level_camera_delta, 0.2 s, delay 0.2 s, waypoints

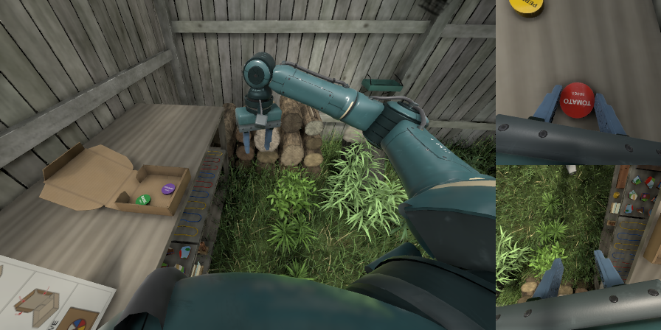R 28 324 421, 1 100 0, -97 1 -24, 50. L -793 563 -173, -22 88 -42, -89 0 46, 52. Base. Camera 1406, 0 69 73, 100 0 0

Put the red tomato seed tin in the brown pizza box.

R500500500500500500500 L508477517500500501491 B499500500
